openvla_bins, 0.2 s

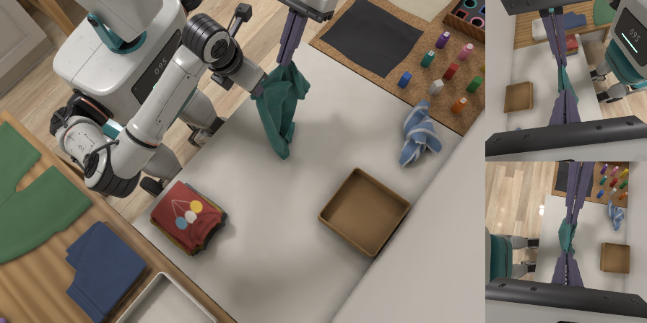R 30 -163 868, 35 14 93, 73 58 -36, 3. L 95 -236 886, -22 71 67, -73 -57 37, 3. Base. Camera 1065, -10 -35 -93

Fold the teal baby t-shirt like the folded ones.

129 129 108 128 129 127 0 129 128 109 127 129 127 0 128 128 128
